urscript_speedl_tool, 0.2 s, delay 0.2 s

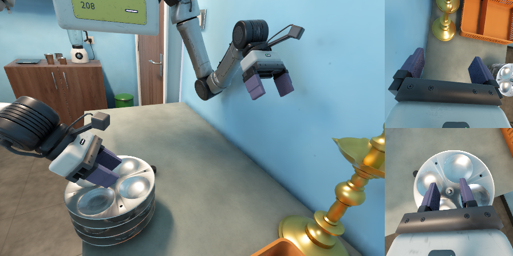R -157 294 308, 69 71 15, 22 0 -98, 42. L 215 122 450, 33 70 -64, -89 0 -46, 94. Camera 448, 4 48 88, 100 -9 0

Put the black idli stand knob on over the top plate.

speedl(in_tool([0.074, -0.081, 0.007, 0.09, -0.41, -1.17]), a=5) # right
rq_move(113) # right
speedl(in_tool([0.000, 0.000, 0.000, 0.00, 0.00, 0.00]), a=5) # left
rq_move(0) # left
